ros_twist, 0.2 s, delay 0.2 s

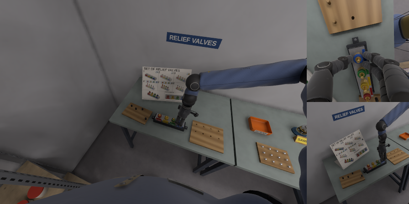R 589 -150 80, 0 0 -100, -87 49 0, 27, tips 0 -25 176, 15 24 178, -15 24 178. Base. Camera 134 3 822, 63 8 -77, 12 -99 0

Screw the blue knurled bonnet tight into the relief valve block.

twist: {linear: {x: -0.001, y: 0.004, z: -0.004}, angular: {x: 0.01, y: -0.04, z: 1.82}}
gripper: {position: 0.029}
thumb: {thumb_x: 0.000, thumb_y: -0.005, thumb_z: 0.000}
index: {index_x: 0.000, index_y: 0.000, index_z: 0.000}
middle: {middle_x: 0.000, middle_y: 0.000, middle_z: 0.000}
cmd_vel: {linear: {x: 0.000, y: 0.000}, angular: {z: 0.00}}
